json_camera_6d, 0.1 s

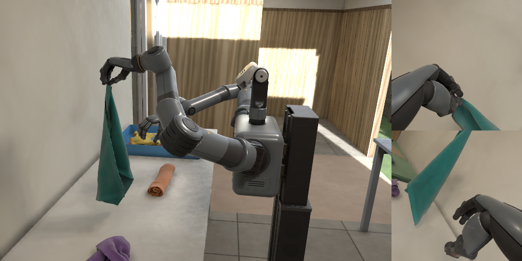R -216 34 1592, -37 93 6, -75 -26 -61, 49, tips 16 14 123, 27 80 125, 6 80 125, -16 80 121. L -314 -179 1247, -58 70 41, 75 65 -5, 0, tips 17 -44 121, 25 -59 125, 6 -56 124, -13 -51 121. Base. Camera 1605, 3 -95 -30
{"right": {"position": [-0.216, 0.034, 1.592], "rotation": [0.552, 0.272, -0.788, -0.749, -0.255, -0.612], "gripper": 0.049, "thumb": [0.016, 0.014, 0.123], "index": [0.027, 0.080, 0.125], "middle": [0.006, 0.080, 0.125], "ring": [-0.016, 0.080, 0.121]}, "left": {"position": [-0.314, -0.179, 1.247], "rotation": [0.304, -0.277, 0.912, 0.754, 0.654, -0.052], "gripper": 0.000, "thumb": [0.017, -0.044, 0.121], "index": [0.025, -0.059, 0.125], "middle": [0.006, -0.056, 0.124], "ring": [-0.013, -0.051, 0.121]}, "base": [0.000, 0.000, 0.000]}

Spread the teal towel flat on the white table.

{"right": {"position": [-0.215, 0.034, 1.592], "rotation": [0.552, 0.272, -0.788, -0.749, -0.255, -0.612], "gripper": 0.050, "thumb": [0.017, 0.014, 0.123], "index": [0.026, 0.080, 0.125], "middle": [0.006, 0.080, 0.125], "ring": [-0.015, 0.080, 0.121]}, "left": {"position": [-0.314, -0.179, 1.246], "rotation": [0.304, -0.275, 0.912, 0.754, 0.655, -0.054], "gripper": 0.000, "thumb": [0.021, -0.071, 0.107], "index": [0.023, -0.038, 0.116], "middle": [0.006, -0.047, 0.119], "ring": [-0.013, -0.051, 0.121]}, "base": [0.000, 0.000, 0.000]}
